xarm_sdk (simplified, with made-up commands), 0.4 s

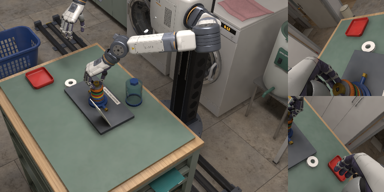R 545 -125 1118, 0 0 -100, 94 34 0, 67, tips 15 6 124, 21 88 125, 4 88 125, -12 89 122, -28 91 109. L 606 156 1056, 0 0 -100, -83 56 0, 19, tips 15 -31 124, 21 -65 126, 4 -64 126, -13 -57 122, -28 -60 109. Base. Camera 1100 1122 2024, -44 -57 -70, -81 59 3
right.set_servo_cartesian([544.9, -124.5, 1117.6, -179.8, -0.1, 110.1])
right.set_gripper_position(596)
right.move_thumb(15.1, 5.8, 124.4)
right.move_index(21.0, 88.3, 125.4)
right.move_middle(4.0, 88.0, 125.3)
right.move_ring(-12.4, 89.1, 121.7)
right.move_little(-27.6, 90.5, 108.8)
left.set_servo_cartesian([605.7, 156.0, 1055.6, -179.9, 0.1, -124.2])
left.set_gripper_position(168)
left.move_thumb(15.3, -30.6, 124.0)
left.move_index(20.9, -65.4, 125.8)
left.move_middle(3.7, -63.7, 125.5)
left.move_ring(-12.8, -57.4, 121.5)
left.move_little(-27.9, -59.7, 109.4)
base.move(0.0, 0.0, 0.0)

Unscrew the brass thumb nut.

right.set_servo_cartesian([545.2, -124.7, 1117.8, -179.9, -0.1, 110.0])
right.set_gripper_position(600)
right.move_thumb(15.1, 5.1, 124.8)
right.move_index(21.0, 88.8, 125.6)
right.move_middle(4.1, 88.2, 125.3)
right.move_ring(-12.5, 89.0, 121.7)
right.move_little(-27.2, 90.9, 108.8)
left.set_servo_cartesian([607.1, 154.3, 1055.7, -180.2, 0.2, -86.4])
left.set_gripper_position(35)
left.move_thumb(18.6, -59.0, 112.2)
left.move_index(20.1, -46.2, 118.8)
left.move_middle(4.5, -53.8, 121.5)
left.move_ring(-12.8, -57.3, 121.6)
left.move_little(-27.8, -59.7, 109.5)
base.move(0.0, 0.1, 0.0)
